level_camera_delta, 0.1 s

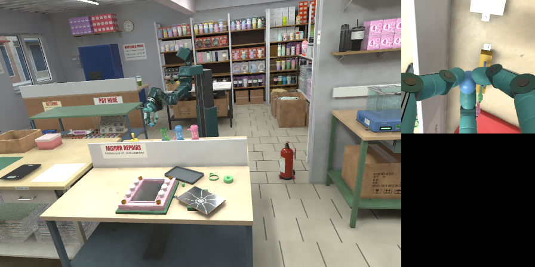R -415 538 1740, -8 98 -16, 53 18 83, 10, tips 0 -13 151, 11 6 151, -12 7 151. Base. Camera 827, -3 35 94, 100 9 0

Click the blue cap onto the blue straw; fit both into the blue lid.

R501499501500500500525t498527483i459485463m542478456 B497500496
